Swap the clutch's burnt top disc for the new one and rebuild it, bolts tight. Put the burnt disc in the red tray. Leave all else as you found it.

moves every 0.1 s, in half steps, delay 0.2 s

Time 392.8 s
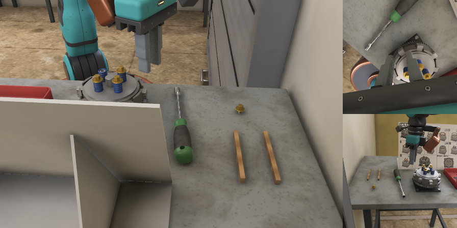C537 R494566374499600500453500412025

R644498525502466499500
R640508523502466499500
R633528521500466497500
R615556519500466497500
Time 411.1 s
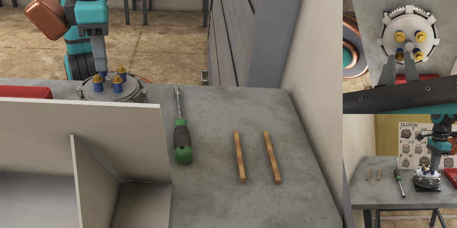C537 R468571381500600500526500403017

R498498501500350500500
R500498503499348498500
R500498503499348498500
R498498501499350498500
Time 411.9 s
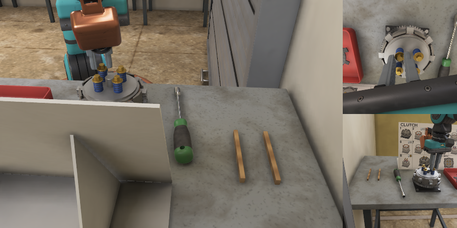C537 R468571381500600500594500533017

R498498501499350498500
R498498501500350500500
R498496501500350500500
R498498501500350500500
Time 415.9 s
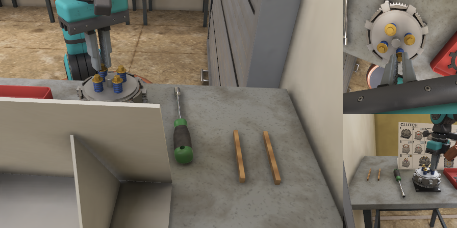C537 R468571381500600500418500442010

hold
hold
hold
R498496501500476500510
R498496501500450500507
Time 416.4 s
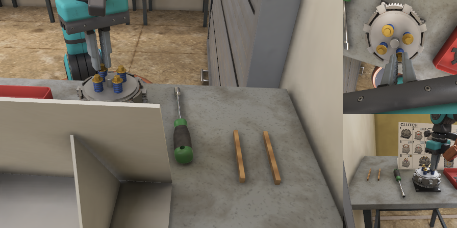C537 R468571381500600500415500447010

R498496501500412500500
R500498503500384500500
R500498503500364500500
R500498503500354500500
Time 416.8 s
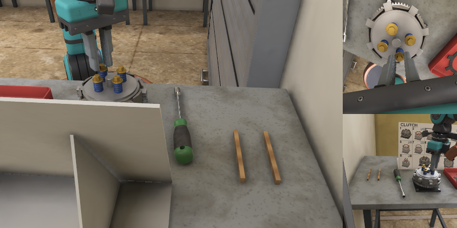C537 R468571381500600500424500435017

R498498501500350500500
R498498501500350500500
R498498501499350498500
R500498503499350498500
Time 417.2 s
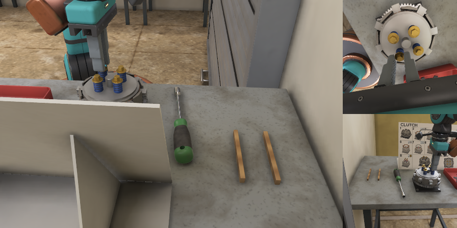C537 R468571381500600500496500400017

R500498503499350498500
R498498501500350500500
R498498501500348500500
R498498501500348500500
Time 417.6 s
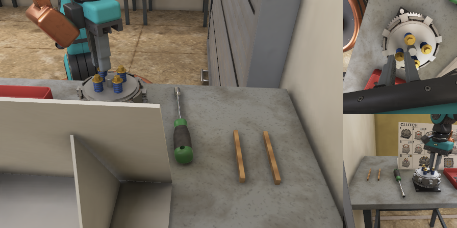C537 R468571381500600500570500429017

R500498503499348498500
R500498503499350498500
R498498501499350498500
R498498501500350500500
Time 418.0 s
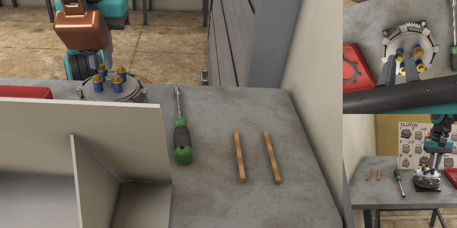C537 R468571381500600501600500493017

R498498501500350500500
R498496501500350500500
R498496501500350500500
R498498501500348500500
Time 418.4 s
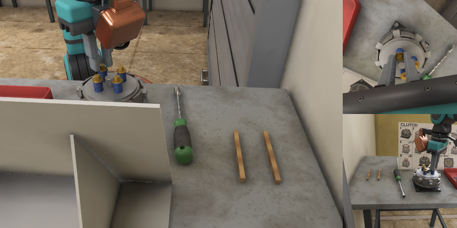C537 R468571381500600500566500576017

R500498503500348500500
R500498503500348500500
R500498503500350500500
R498498501500350500500
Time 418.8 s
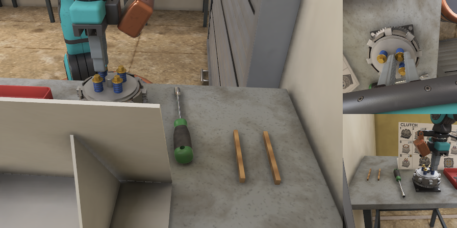C537 R468571381500600500489500599017

R498498501500350500500
R498498501500354500500
R498498501500384500500
R498498501500422500483
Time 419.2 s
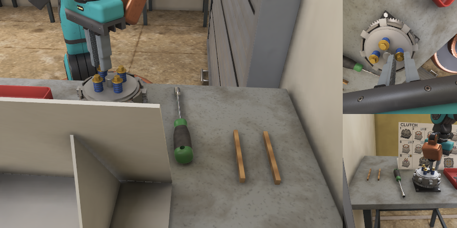C537 R468571381500600500426500568017

R498498501500478500500
R498498501500528500500
R498498501500578500500
R498498501500614500500
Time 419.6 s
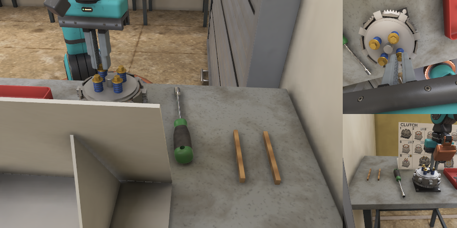C537 R468571381500600500401500514009

R498498501500636500500
R498498501500644500500
R498498501500648500500
R498498501500650500500
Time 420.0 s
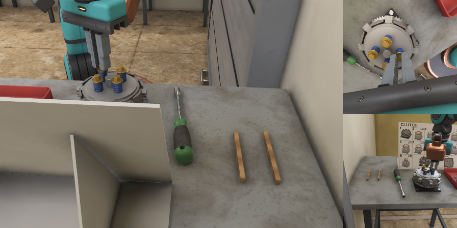C537 R468571381500600500420500560009

R498498501500650500500
R498498501499650498500
R498498501499650498500
R498498501499652498500
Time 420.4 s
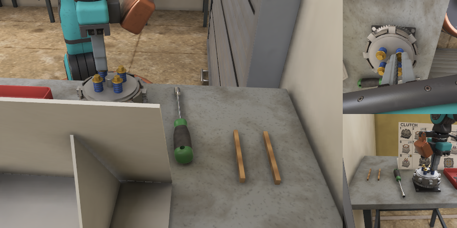C537 R468571381500600500489500599009

R498498501500652500500
R498498501500652500500
R498498501500650500500
R498498501500650500500
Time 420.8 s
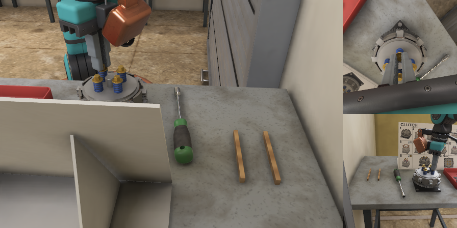C537 R468571381500600500565500576009

R498498501500650500500
R498498501500652500500
R498498501501652502500
R498498501501650502500
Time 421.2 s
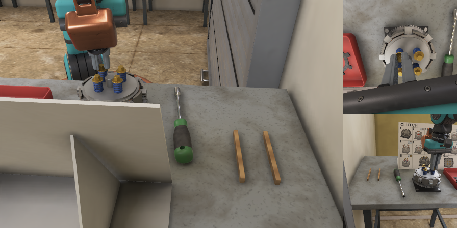C537 R468571382501600500600499504009

R498498501501650502500
R498498501501650502500
R498498501501652502500
R498498501501652502500
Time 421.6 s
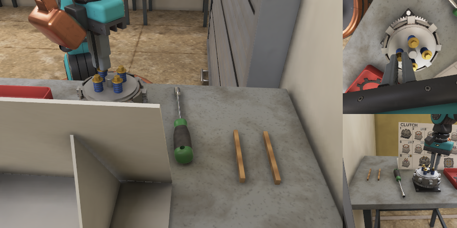C537 R468571381501600500571500430009

R498498501501650502500
R498498501500650500500
R498498501500650500500
R498498501500646500500
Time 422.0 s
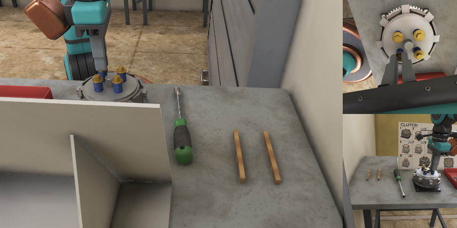C537 R468571381501600500507500400009

R498498501500618500500
R498498501500582500500
R498498501500546500500
hold
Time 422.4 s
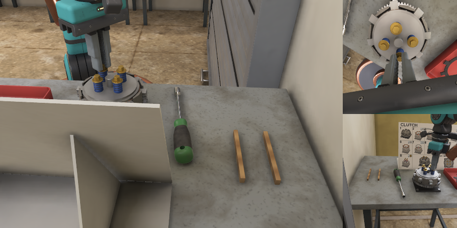C537 R468571381500600500427500431009

hold
hold
hold
hold
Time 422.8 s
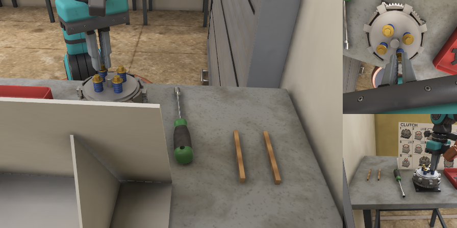C537 R468571381500600500415500447009

R498498501500478500510
R498498501500450500508
R498498501500412500500
R500496503500384500500
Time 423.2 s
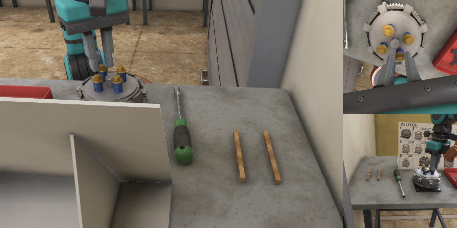C537 R468571381500600500418500443019

R500496503500364500500
R500498503500354500500
R498498501498350501500
R498498501498350501500
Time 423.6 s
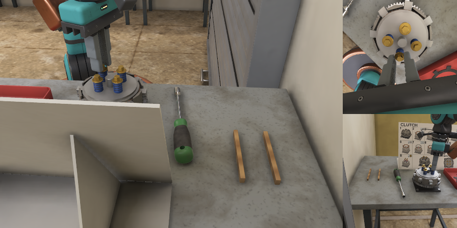C537 R468571381500600500466500406017

R498498501499350498500
R500498503500350500500
R500498503500350500500
R500498503500350500500
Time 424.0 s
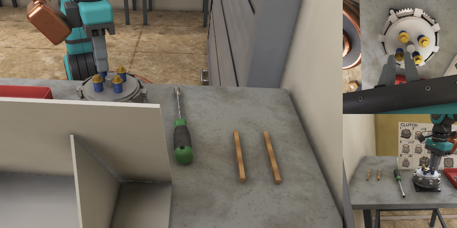C537 R468571381500600500546500411017

R498498501499350498500
R498498501499350498500
R498498501499350498500
R498496501500350500500
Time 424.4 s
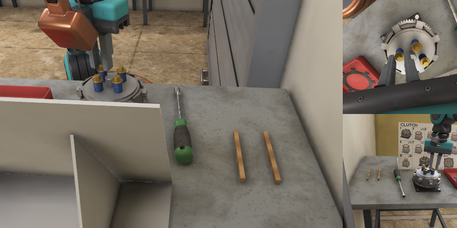C537 R468571381500600501593500463017

R498498501500350500500
R498498501500350500500
R500498503499350498500
R500498503499350498500
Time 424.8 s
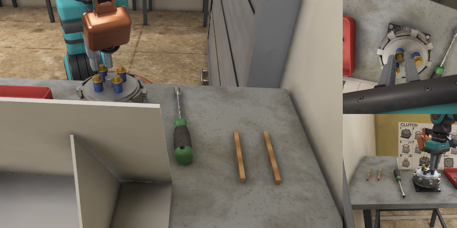C537 R468571381500600500586500551017

R500498503500350500500
R498498501500350500500
R498498501500348500500
R498496501500348500500
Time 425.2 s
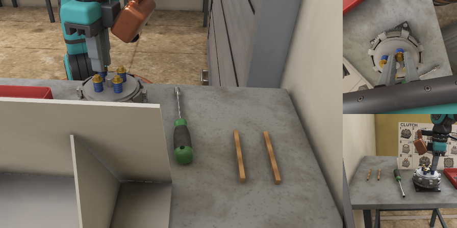C537 R468571381500600500521500598017

R498496501500350500500
R498498501500356500500
R498498501500384500500
R498498501500422500483
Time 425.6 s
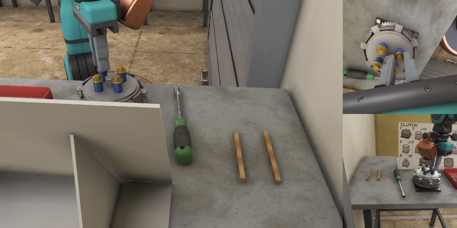C537 R468571381500600500443500582017

R500498503500476500500
R500498503500528500500
R500498503500578500500
R500498503500614500500
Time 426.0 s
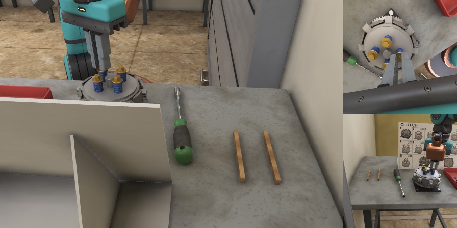C537 R468571381501600500416500554009

R500498503500636500500
R500498503500646500500
R500498503500648500500
R498498501500650500500
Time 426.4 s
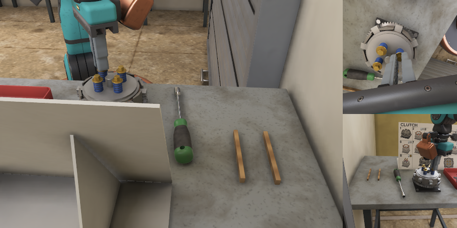C537 R468571381500600500461500592009

R498498501500650500500
R500498500500650500500
R500498500500650500500
R500498500499650498500
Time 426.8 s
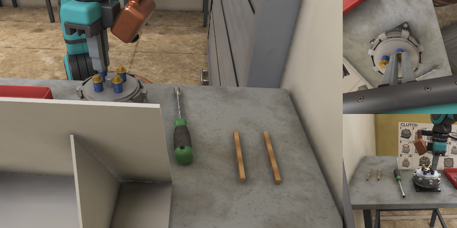C537 R468571381500600500540500592009

R500498500499650498500
R500498500497650500500
R500498500498650501500
R500498500498650501500
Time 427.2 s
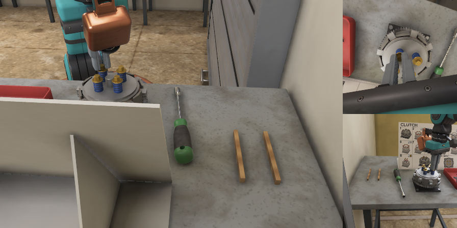C537 R468571382500600501590500543009

R498498501500650500500
R498498501500652500500
R498498501500652500500
R498498501500650500500
